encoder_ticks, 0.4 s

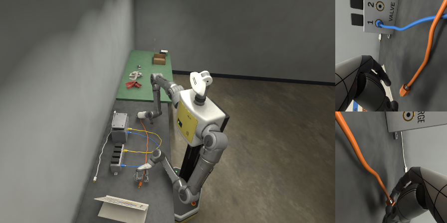R joints -3 81 -81 112 -22 -82 101, 217 -620 880, -23 -69 -69, 95 -31 0, 2, tips 18 39 122, 19 66 124, 7 48 68, -11 46 60. L joints 22 19 -83 102 -31 -99 42, 450 64 904, 33 65 -69, -89 45 0, 20, tips 16 -25 122, 17 -77 124, 6 -47 80, -11 -43 72. Torso joints 915. Base. Camera 642 624 2108, -39 -65 -65, -90 43 10
2010,2972,1121,3322,1799,1113,3195,2,18,39,122,19,66,124,7,48,68,-11,46,60,2303,2260,1101,3208,1693,916,2529,20,16,-25,122,17,-77,124,6,-47,80,-11,-43,72,915,0,0,2048

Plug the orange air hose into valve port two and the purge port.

2010,2972,1121,3321,1799,1113,3195,0,24,55,114,21,52,117,7,48,68,-11,47,60,2313,2301,1069,3222,1686,999,2518,20,15,-25,122,17,-76,124,7,-46,80,-11,-43,71,915,0,0,2048
